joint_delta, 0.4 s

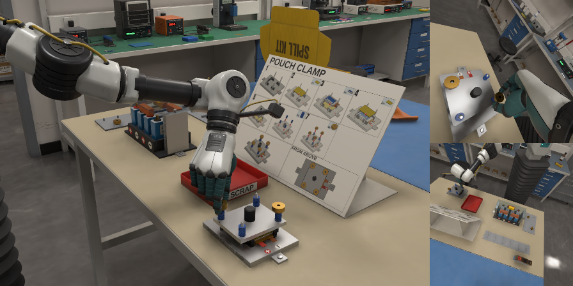R joints 6 62 45 38 -100 132, 132 -763 76, 0 0 -100, -99 -16 0, 15, tips 16 26 125, 15 66 126, 7 45 69, -10 41 62, -22 40 56. Torso joints 416. Base. Camera -525 -1067 514, 83 40 -40, 43 -90 -1

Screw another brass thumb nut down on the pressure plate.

R500500499501500500493t482506500i516495500m500500500l500500500 B500500500
